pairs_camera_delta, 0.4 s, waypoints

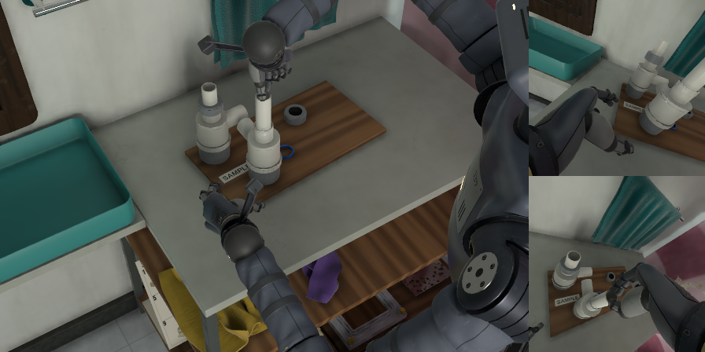R -3 -171 1379, 1 67 74, 11 -74 67, 10, tips 15 34 124, 24 59 126, 6 60 125, -10 40 66, -21 39 60. L -55 45 1448, 37 -16 92, 90 32 -30, 86, tips 15 4 124, 24 -97 125, 6 -97 125, -10 -40 66, -22 -39 60. Base. Camera 1165, -1 -68 -74

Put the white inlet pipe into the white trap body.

R: position x=+0 y=+16 z=+19 grip=-1 thumb thumb_x=+0 thumb_y=+0 thumb_z=+0 index index_x=+0 index_y=+0 index_z=-1 middle middle_x=+0 middle_y=+0 middle_z=-1 ring ring_x=+0 ring_y=+0 ring_z=+0 little little_x=+0 little_y=+0 little_z=-1 | L: position x=+0 y=+0 z=+0 thumb thumb_x=+0 thumb_y=+1 thumb_z=+0 middle middle_x=+0 middle_y=+0 middle_z=+0 ring ring_x=+0 ring_y=+0 ring_z=+0 little little_x=+0 little_y=+0 little_z=+0 | base forward=+0 left=+0 turn_left=+0.0
